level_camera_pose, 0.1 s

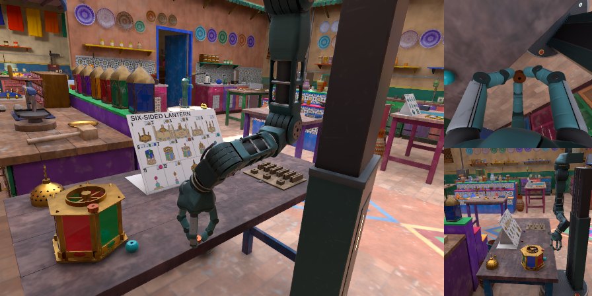R -44 425 591, 0 100 0, 83 0 -55, 19, tips 0 -16 152, 17 10 152, -15 9 153. Base. Camera 466, 2 29 96, 100 -6 0
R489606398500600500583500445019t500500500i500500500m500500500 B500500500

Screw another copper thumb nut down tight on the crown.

R489606398500600500584500445004t500507497i488495494m513496495 B500500562
